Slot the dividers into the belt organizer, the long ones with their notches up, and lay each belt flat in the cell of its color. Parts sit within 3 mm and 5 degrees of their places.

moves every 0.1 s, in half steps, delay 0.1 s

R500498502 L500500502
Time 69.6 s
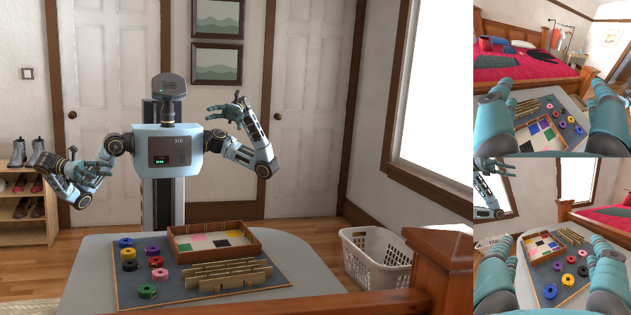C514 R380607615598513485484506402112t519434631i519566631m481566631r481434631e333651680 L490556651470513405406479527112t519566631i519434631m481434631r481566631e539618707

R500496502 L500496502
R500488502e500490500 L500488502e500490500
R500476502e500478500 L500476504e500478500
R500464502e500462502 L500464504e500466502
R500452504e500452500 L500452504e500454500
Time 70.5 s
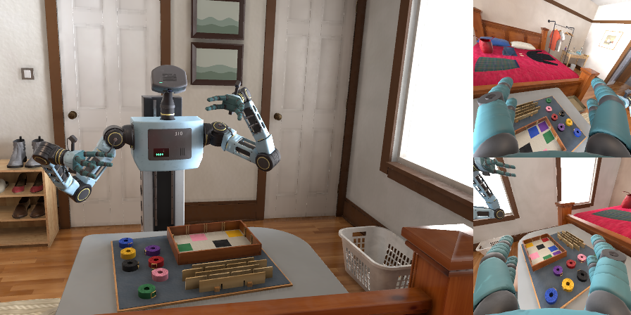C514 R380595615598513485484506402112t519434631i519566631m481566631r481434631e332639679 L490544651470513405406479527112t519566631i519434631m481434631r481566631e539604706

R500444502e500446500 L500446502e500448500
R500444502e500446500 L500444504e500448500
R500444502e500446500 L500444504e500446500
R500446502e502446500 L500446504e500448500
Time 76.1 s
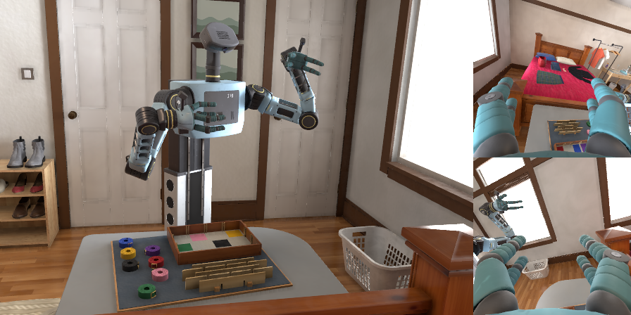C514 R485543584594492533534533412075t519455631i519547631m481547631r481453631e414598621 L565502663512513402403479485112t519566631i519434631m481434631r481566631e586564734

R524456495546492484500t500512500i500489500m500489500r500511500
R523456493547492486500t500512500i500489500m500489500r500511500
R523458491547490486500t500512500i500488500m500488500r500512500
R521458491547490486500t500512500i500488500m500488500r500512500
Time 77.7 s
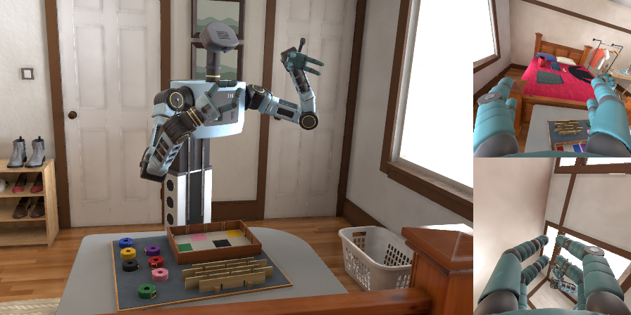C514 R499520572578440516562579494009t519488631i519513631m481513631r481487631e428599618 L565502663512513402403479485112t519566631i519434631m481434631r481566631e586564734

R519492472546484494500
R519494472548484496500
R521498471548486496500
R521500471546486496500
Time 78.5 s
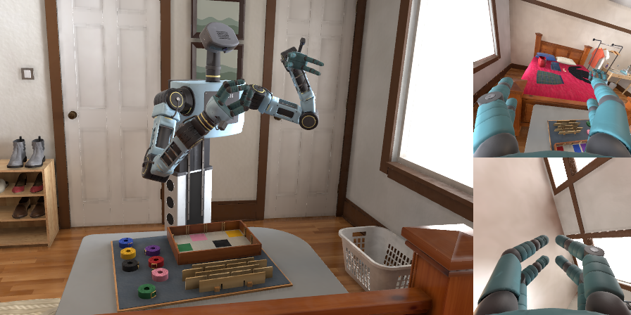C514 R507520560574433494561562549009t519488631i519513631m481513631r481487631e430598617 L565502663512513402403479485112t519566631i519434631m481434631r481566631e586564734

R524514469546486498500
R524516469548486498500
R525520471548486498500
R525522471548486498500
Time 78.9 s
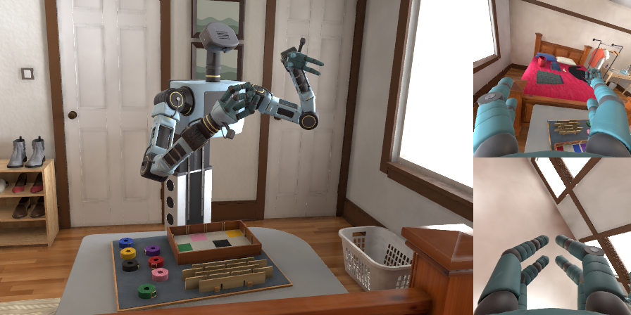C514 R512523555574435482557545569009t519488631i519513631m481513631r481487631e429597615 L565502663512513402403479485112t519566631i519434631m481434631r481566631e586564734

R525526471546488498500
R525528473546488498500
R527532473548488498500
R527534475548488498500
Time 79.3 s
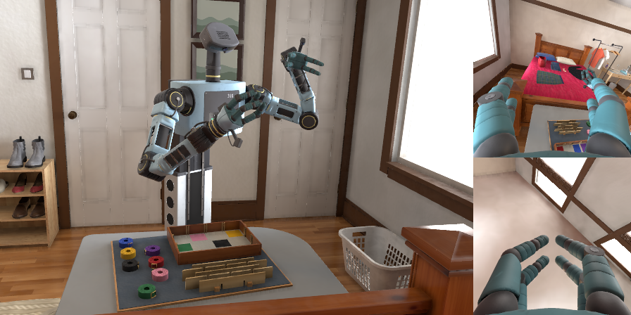C514 R516527549575440470551523583009t519488631i519513631m481513631r481487631e427596614 L565502663512513402403479485112t519566631i519434631m481434631r481566631e586564734

R527538475548490498500
R525540477548490500500
R525544477548490500500
R525546477548490500500
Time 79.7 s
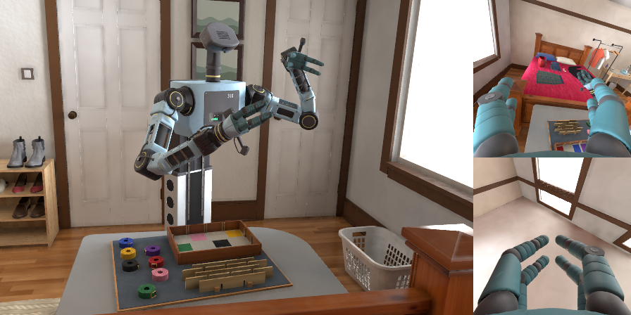C514 R521534544576450459546498589009t519488631i519513631m481513631r481487631e424593611 L565502663512513402403479485112t519566631i519434631m481434631r481566631e586564734

R526548479548492500500
R526550481548492500500
R524552483549494502500
R522554485549494502500
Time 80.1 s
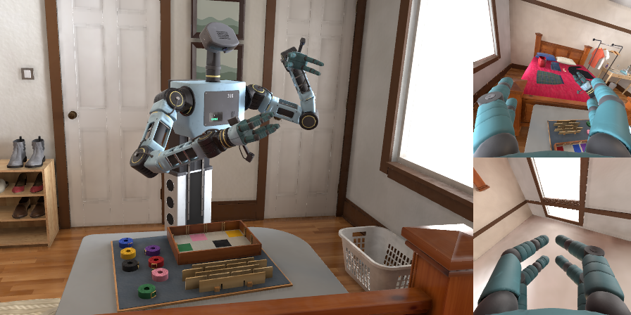C514 R525542541578460452542476588009t519488631i519513631m481513631r481487631e423590609 L565502663512513402403479485112t519566631i519434631m481434631r481566631e586564734

R521558487549494502500
R521560489549496502500
R519562490549498502500
R519564494549498502500
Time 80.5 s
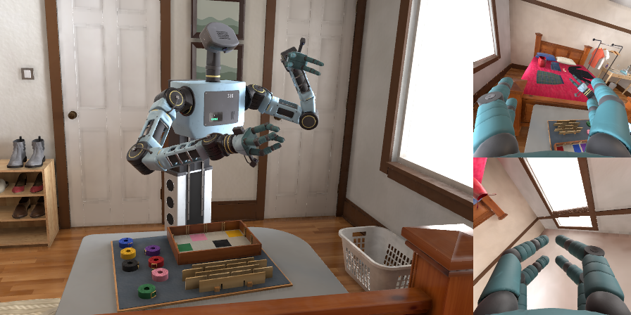C514 R529554538580478444540450577009t519488631i519513631m481513631r481487631e421585605 L564502663512513402403479485112t519566631i519434631m481434631r481566631e586564734

R517566494549498502500
R516568498549500504500
R512570499549502504500
R510572501549502506500
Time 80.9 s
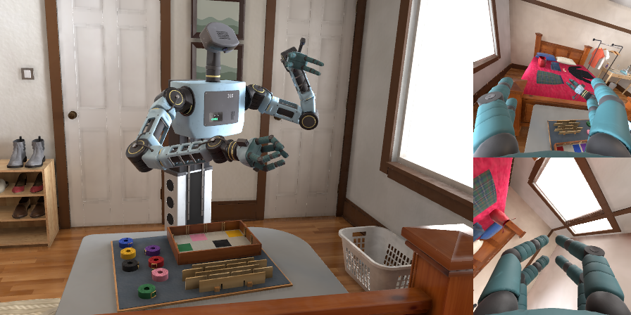C514 R532564537580493441540433562009t519488631i519513631m481513631r481487631e420583603 L565502663512513402403479485112t519566631i519434631m481434631r481566631e586564734

R508572503549504504500
R507572505549504506500
R505572507549506506500
R501574510547508508500
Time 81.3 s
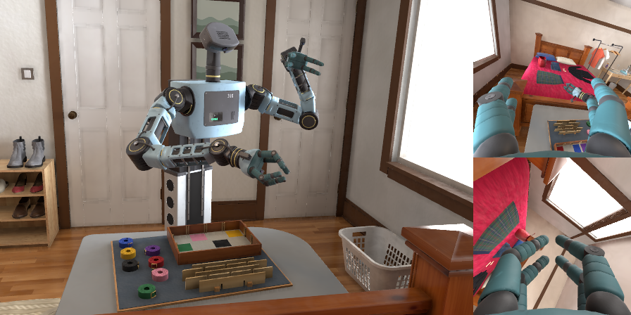C514 R534577537579512440543419540009t519488631i519513631m481513631r481487631e421581601 L565502663512513402403479485112t519566631i519434631m481434631r481566631e586564734

R498576514547510508500
R496576517547510508500
R494576517547512508500
R490574519548512510500
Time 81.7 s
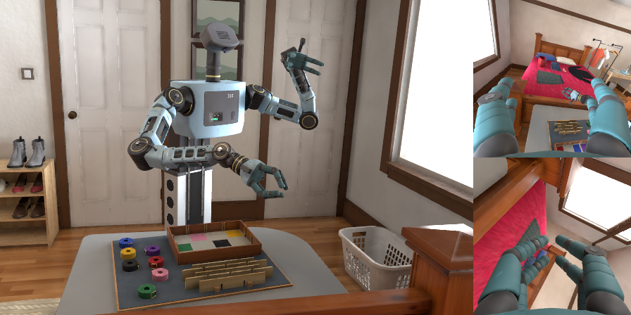C514 R534592539574534442548413510009t519488631i519513631m481513631r481487631e423581601 L565502663512513402403479485112t519566631i519434631m481434631r481566631e586564734

R487574522546514511500
R485574524546516513500
R481572524544516513500
R477570525544518513500
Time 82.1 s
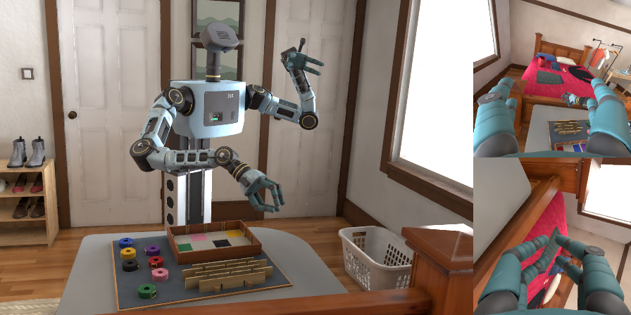C514 R531606542566554448553417483009t519488631i519513631m481513631r481487631e424583601 L565502663512513402403479485112t519566631i519434631m481434631r481566631e586564734

R473570527542520515500
R471568530542520515500
R468566532540522517500
R464564533540522517500e510502501
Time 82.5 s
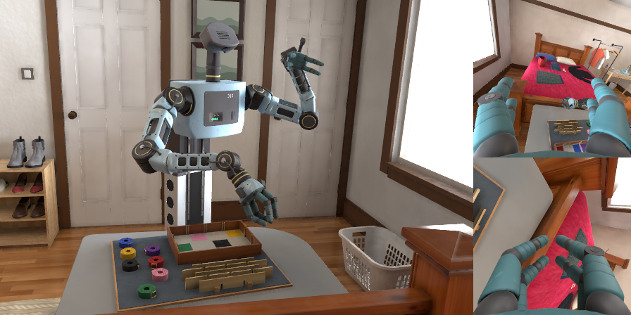C514 R526618547555571456556429457009t519488631i519513631m481513631r481487631e426584602 L565502663512513402403479485112t519566631i519434631m481434631r481566631e586564734

R462562535539524520500
R460560535539524520500
R456556536537526522500
R452552536535526524500
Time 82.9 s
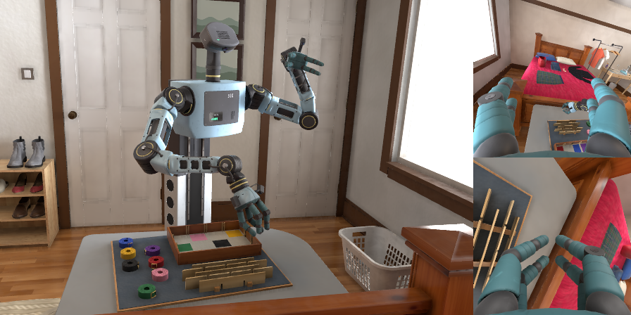C514 R521627552543583465556445438009t519488631i519513631m481513631r481487631e427585603 L565502663512513402403479485112t519566631i519434631m481434631r481566631e586564734

R450550538533528524500
R448546538533528524500
R446542541531528524500
R448538538529526525500
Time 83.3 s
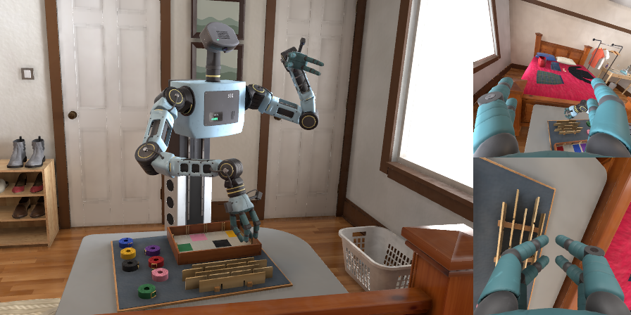C514 R512636559527594477550466420009t519488631i519513631m481513631r481487631e428586604 L565502663512513402403479486112t519566631i519434631m481434631r481566631e586564734

R461526527521520520500
hold
hold
hold
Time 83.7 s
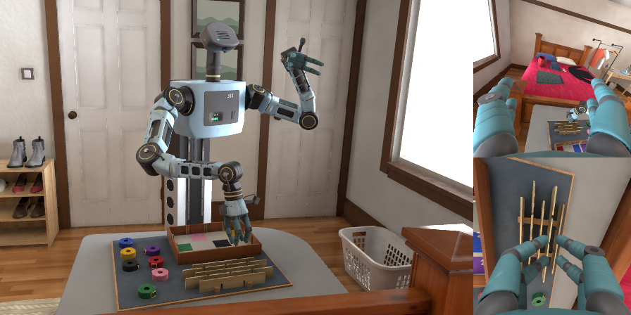C514 R506641563515598486544481412009t519488631i519513631m481513631r481487631e429587604 L565502663512513402403479485112t519566631i519434631m481434631r481566631e586564734

hold
hold
hold
R498498502
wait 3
R480512515509510509500
R461528525518518516500
R450554532525522521500
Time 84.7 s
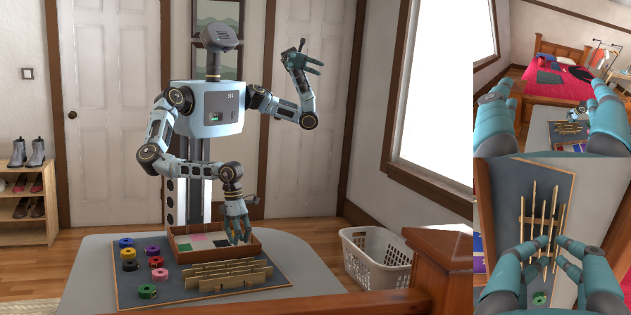C514 R504642564512599488542484411009t519488631i519513631m481513631r481487631e429587605 L565502663512513402403479486112t519566631i519434631m481434631r481566631e586564734

R453572530522522519500
R468580522516516514500
R482574514509510509500
R491550507
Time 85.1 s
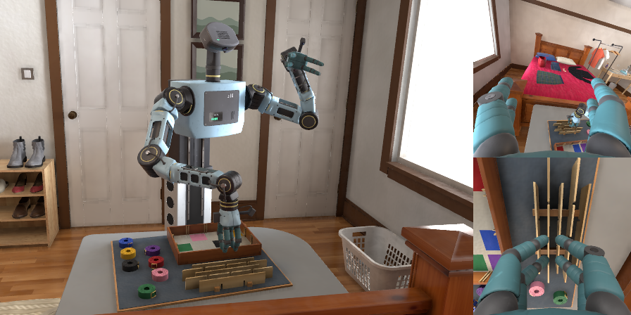C514 R497653569501600499532499405009t519488631i519513631m481513631r481487631e431590607 L564502663512513402403479485112t519566631i519434631m481434631r481566631e586564734

hold
R498506502
hold
hold
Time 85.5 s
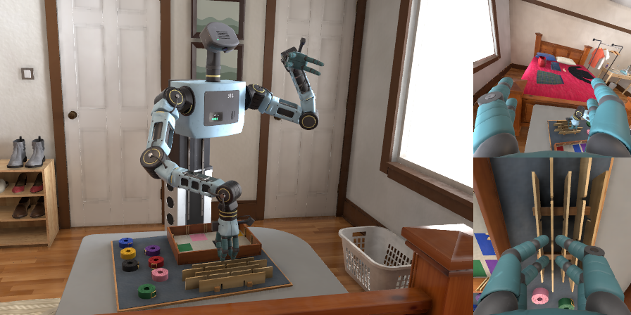C514 R497658569500600500531500405009t519488631i519513631m481513631r481487631e431591608 L565502663512513402403479485112t519566631i519434631m481434631r481566631e586564734

R500512502
R498526502
R498536502
R498536500498500500500
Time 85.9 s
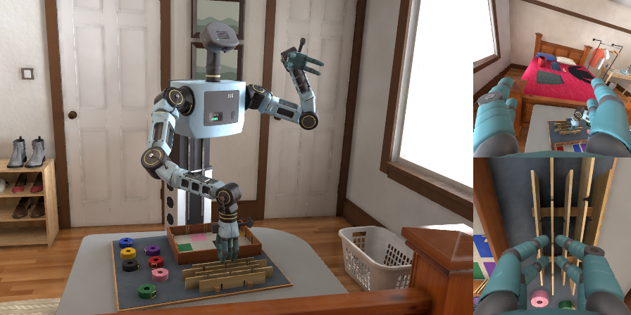C514 R497661569500600500532500405009t519488631i519513631m481513631r481487631e432591608 L565502663512513402403479485112t519566631i519434631m481434631r481566631e586564734

R498532500
R498528502
R498518502
hold
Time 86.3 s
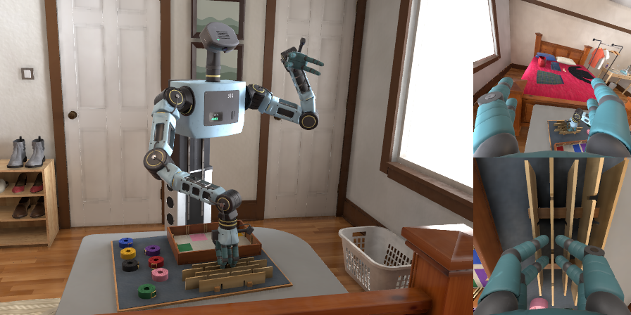C514 R497667569500600500531500405009t519488631i519513631m481513631r481487631e434592609 L565502663512513402403479485112t519566631i519434631m481434631r481566631e586564734

hold
hold
hold
Rt500505500i500495500m500495500r500505500
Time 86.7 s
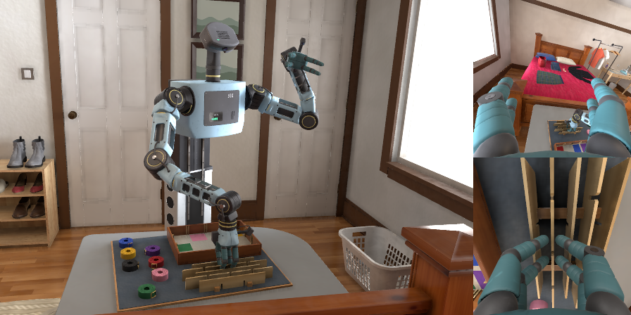C514 R497667569500600500531500405009t519488631i519513631m481513631r481487631e434593609 L565502663512513402403479486112t519566631i519434631m481434631r481566631e586564734

hold
Rt500505500i500495500m500495500r500505500
Rt500501500i500495500m500495500r500505500
Rt500505498i500492497m500492497r500507497
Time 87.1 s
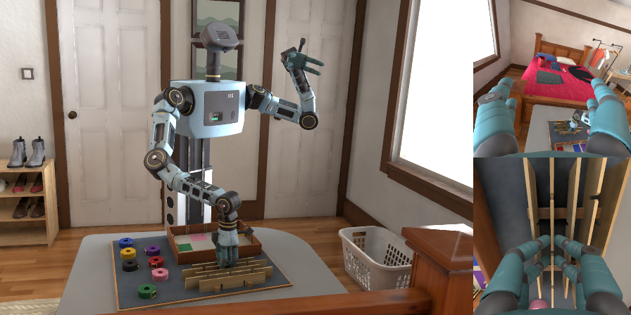C514 R497667569500600500531500405001t519492632i519509632m481509632r481491631e434593609 L565502663512513402403479486112t519566631i519434631m481434631r481566631e586564734

Rt500513494i500481490m500481490r500518490
Rt500520488i500472481m500472481r500528481
Rt500520488i500471480m500471480r500529480
R498492500
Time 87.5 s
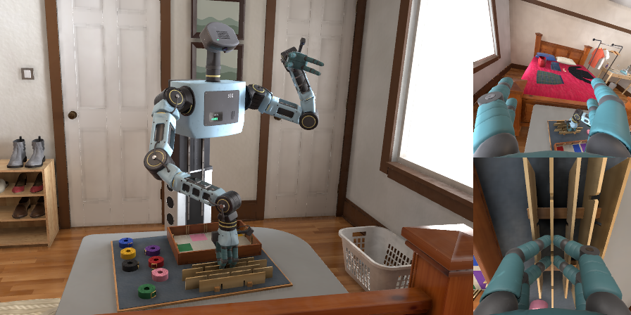C514 R497667569500600500531500405000t519493630i519507631m481507631r481493631e434593609 L565502663512513402403479486112t519566631i519434631m481434631r481566631e586564734

R498464500r500528481
R497432506
R493404523e460480483
R488398548
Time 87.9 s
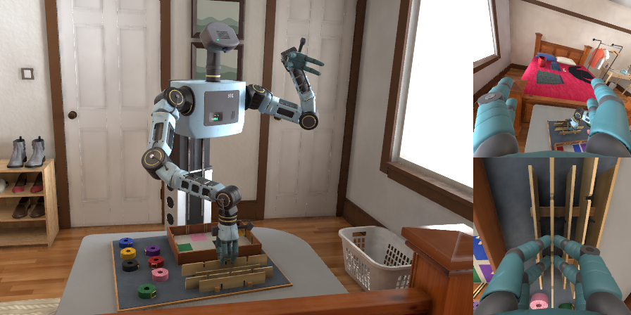C514 R496658570500600499531499405000t519493630i519507631m481507631r481493631e430591608 L565502663512513402403479486112t519566631i519434631m481434631r481566631e586564734

R478424583502500498500
R469460612504500498500
R463490631503500496500
R462504638503500496500
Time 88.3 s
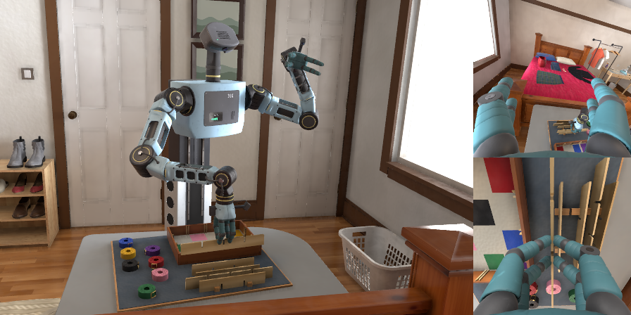C514 R492649586502600499532499405000t519493630i519507631m481507631r481493631e418590610 L564502663512513402403479486112t519566631i519434631m481434631r481566631e586564734

R462512640503500496500
R464514635
R470512616504500498500
R477508591504500498500
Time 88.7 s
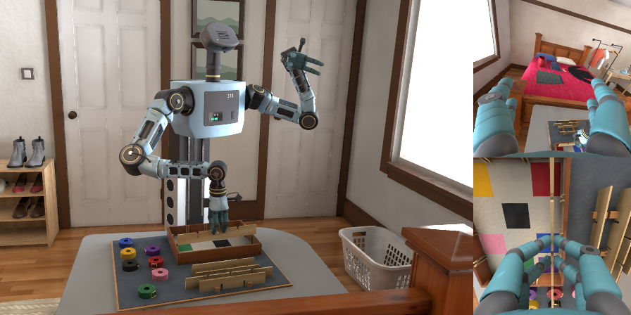C514 R487651608504600500532499405000t519493630i519507631m481507631r481493631e408591616 L564502663512513402403479486112t519566631i519434631m481434631r481566631e586564734

R485504556
hold
hold
hold
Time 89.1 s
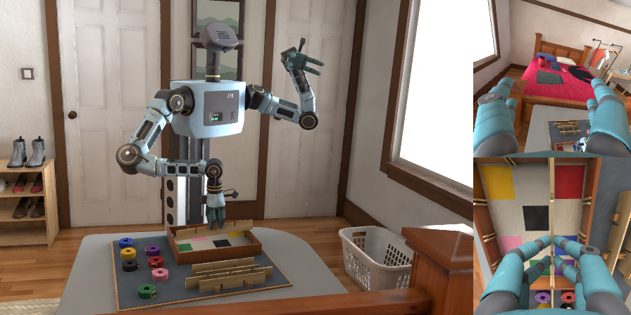C514 R485652615505600501532500405000t519493630i519507631m481507631r481493631e406591618 L565502663512513402403479486112t519566631i519434631m481434631r481566631e586564734

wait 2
R500502502
R500506502
R500512502500498500500
R498514500
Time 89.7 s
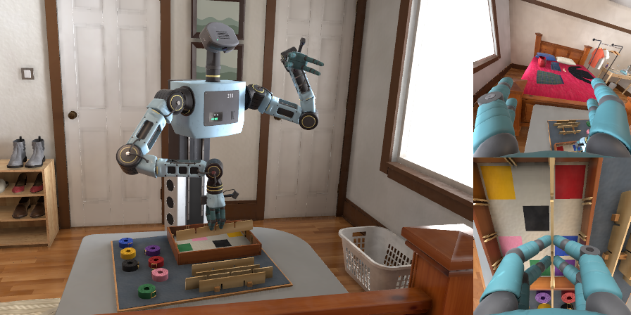C514 R485652615505600502532500405000t519493630i519507631m481507631r481493631e406592618 L565502663512513402403479486112t519566631i519434631m481434631r481566631e586564734

R498514502
R498514502
R496514502t500518490
R494512501
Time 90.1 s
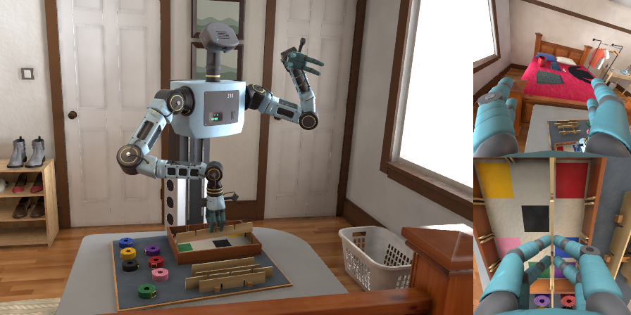C514 R485655615505600502532500405000t519493630i519507631m481507631r481493631e406592618 L565502663512513402403479485112t519566631i519434631m481434631r481566631e586564734

R496512500500500502500
R500512500498500504500
R502512502497500506500
R502514502497500506500
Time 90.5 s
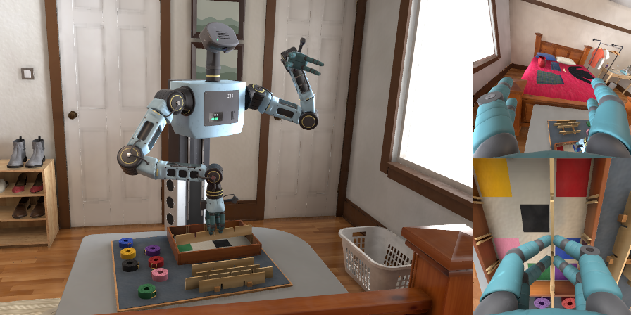C514 R485657615504600502532500405000t519493630i519507631m481507631r481493631e407593619 L565502663512513402403479485112t519566631i519434631m481434631r481566631e586564734

R502512502
R500514502498500504500
R500514502
R498514502
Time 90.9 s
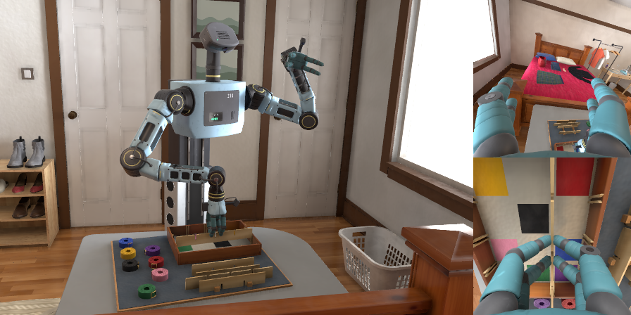C514 R485659615500600500532500405000t519493630i519507631m481507631r481493631e409594619 L565502663512513402403479485112t519566631i519434631m481434631r481566631e586564734

R498514502
R498514502
R498514502
R498514502
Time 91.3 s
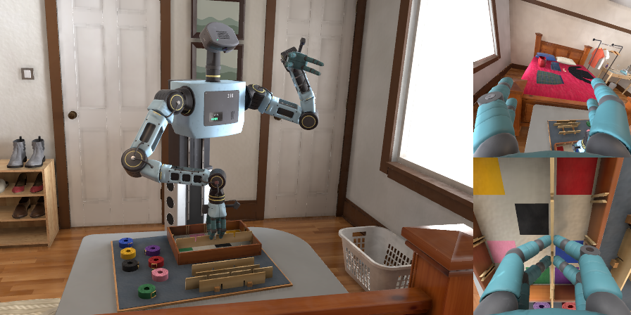C514 R485662615500600500532500405000t519493630i519507631m481507631r481493631e410595620 L565502663512513402403479485112t519566631i519434631m481434631r481566631e586564734

R498514500
R498514500
R500514500
R500512502
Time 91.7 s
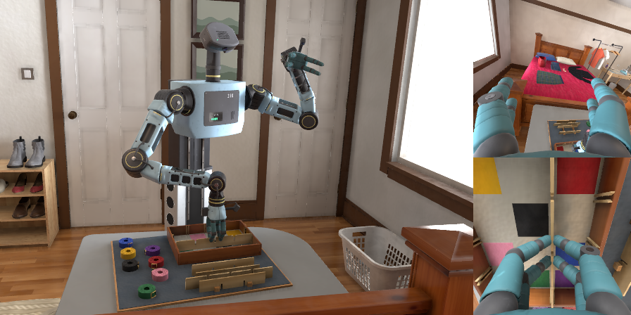C514 R485664615500600500532500405000t519493630i519507631m481507631r481493631e410595620 L565502663512513402403479485112t519566631i519434631m481434631r481566631e586564734

R498508502
hold
hold
Rt500514492i500476485m500476485r500523485
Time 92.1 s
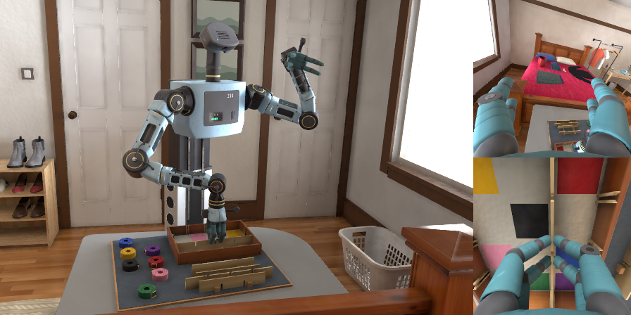C514 R485666615500600500532500405000t519493631i519508631m481507631r481492631e411596621 L565502663512513402403479486112t519566631i519434631m481434631r481566631e586564734

Rt500506498i500490496m500490496r500509496
Rt500499500i500501500m500501500r500499500
Rt500497500i500503500m500503500r500497500
R498502500t500497500i500503500m500503500r500497500
hold
R500500500t500499500
Rt500499500i500501500m500502500r500499500
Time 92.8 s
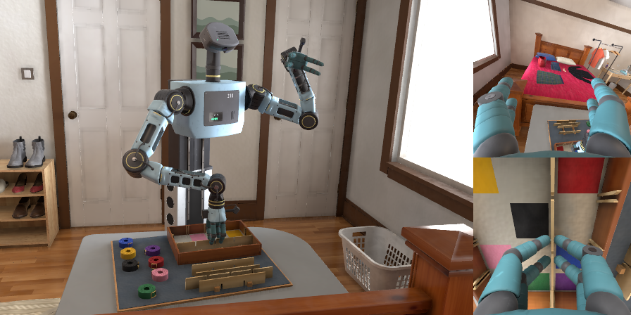C514 R485666615500600500532500405005t519490631i519511631m481511631r481489631e411596621 L565502663512513402403479486112t519566631i519434631m481434631r481566631e586564734

R500494500t500499500i500501500r500499500
R498470502t500498500i500501500r500499500
R500442500i500501500r500499500
R502428486
R508432467r500499500
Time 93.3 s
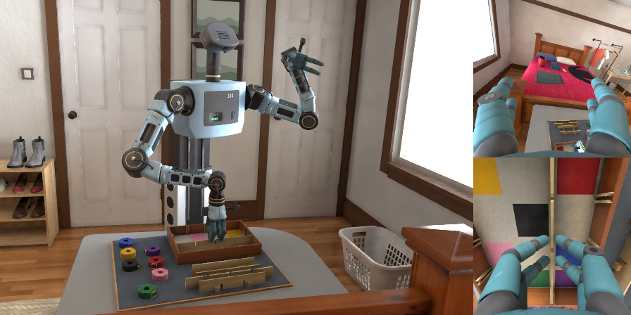C514 R485662615500600500532500405008t519488631i519512631m481512631r481488631e410595620 L565502663512513402403479486112t519566631i519434631m481434631r481566631e586564734

R516454434
R525476404
R530492384e546490462
R533496373
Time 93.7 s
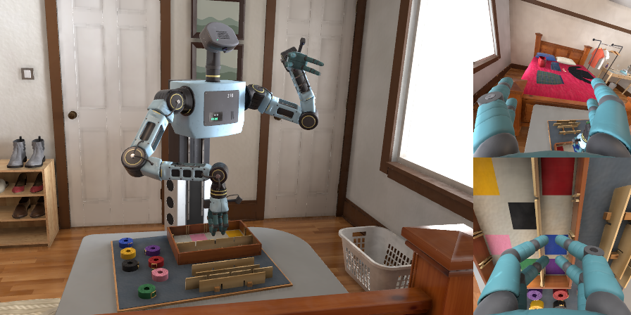C514 R488654606500600500532500405009t519487631i519512631m481512631r481487631e412593616 L565502663512513402403479486112t519566631i519434631m481434631r481566631e586564734

R533496371
R533496371
R533498373
R533500375
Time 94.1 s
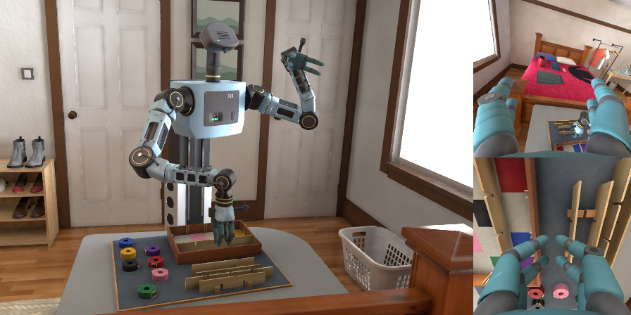C514 R494653581499600501532501405009t519487631i519512631m481512631r481487631e425591608 L565502663512513402403479485112t519566631i519434631m481434631r481566631e586564734

R532510379498502498500
R529522390
R520538419
R512548450
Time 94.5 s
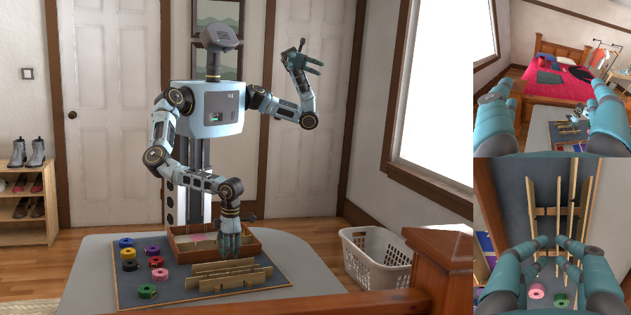C514 R499655564500600501531501405009t519487631i519512631m481512631r481487631e436589605 L565502663512513402403479485112t519566631i519434631m481434631r481566631e586564734

R504540479
hold
R498508500
hold
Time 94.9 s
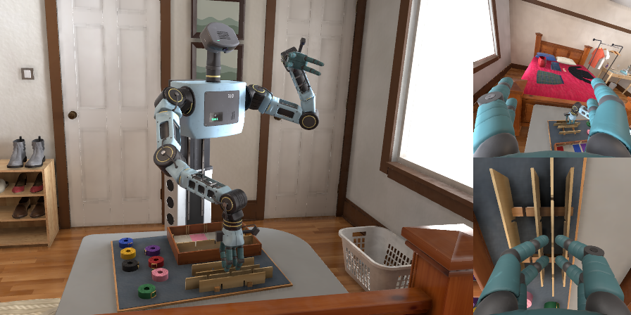C514 R500661557500600501531501405009t519487631i519512631m481512631r481487631e443588605 L565502663512513402403479485112t519566631i519434631m481434631r481566631e586564734

hold
hold
R498512500
R498524500
R498530500
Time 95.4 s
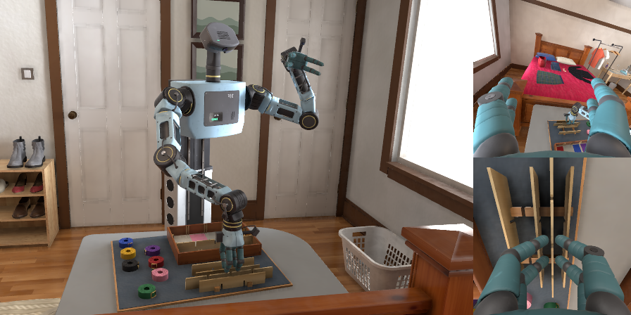C514 R500663557500600500531500405009t519487631i519512631m481512631r481487631e444588605 L565502663512513402403479486112t519566631i519434631m481434631r481566631e586564734

R498528502
R498518502
hold
hold
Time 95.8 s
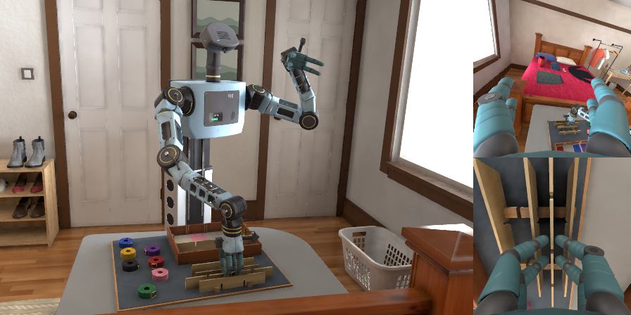C514 R500667557500600500531500405009t519487631i519512631m481512631r481487631e446588606 L565502663512513402403479485112t519566631i519434631m481434631r481566631e586564734

hold
hold
Rt500504500i500495500m500495500r500505500
hold
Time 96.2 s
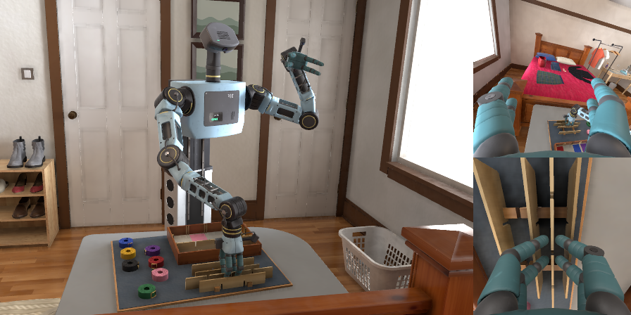C514 R500667557500600500531500405009t519488631i519512631m481512631r481487631e446588606 L565502663512513402403479486112t519566631i519434631m481434631r481566631e586564734

Rt500504500i500495500m500495500
Rt500504500i500495500m500495500r500505500
Rt500503499i500493497m500493497r500506497
Rt500510495i500482490m500482490r500518491
Rt500517489i500472481m500472481r500527482
Rt500519489i500471481m500471481r500529481
